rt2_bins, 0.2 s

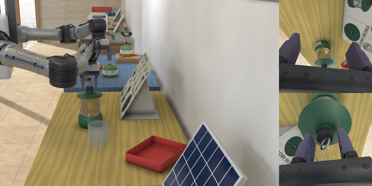R 429 -204 195, -1 0 -100, -98 18 0, 48. L 524 70 258, 4 -15 -99, 86 -49 11, 94. Base. Camera 231 -1813 643, 25 92 -29, 97 -26 1

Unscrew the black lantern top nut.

0 128 128 123 128 128 113 125 128 128 128 128 128 128 0 128 128 128
